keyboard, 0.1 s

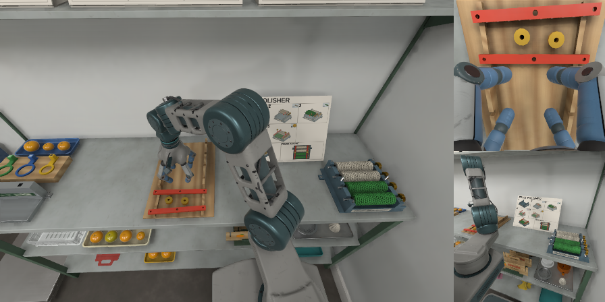R -182 610 459, 1 100 0, -73 0 69, 73, tips 0 -46 158, 46 0 157, 0 46 158, -46 0 158. Base. Camera 719, 0 73 68, 100 0 0

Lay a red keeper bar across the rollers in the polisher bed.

> a2 f2 x1
